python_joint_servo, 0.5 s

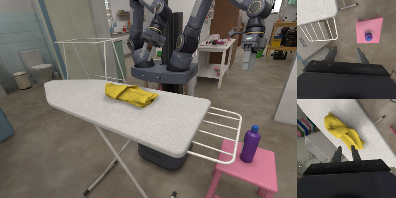R joints -67 44 -13 87 -37 64 23, 416 122 1068, 50 -19 -85, -63 59 -50, 30. L joints 45 2 -14 101 7 48 10, 296 554 1021, 31 3 -95, -92 26 -30, 61. Torso joints 528. Camera 1046 554 1228, -73 -51 -46, -54 84 -7
right.servo_j([-1.174, 0.774, -0.225, 1.512, -0.654, 1.125, 0.404])
right.gripper.move(0.030)
left.servo_j([0.782, 0.042, -0.249, 1.771, 0.130, 0.846, 0.168])
left.gripper.move(0.061)
torso.move(0.528)

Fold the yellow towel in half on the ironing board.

right.servo_j([-1.297, 0.985, -0.355, 1.715, -1.144, 0.697, 0.492])
left.servo_j([0.637, -0.024, -0.145, 2.099, 0.713, 0.423, -0.096])
left.gripper.move(0.030)
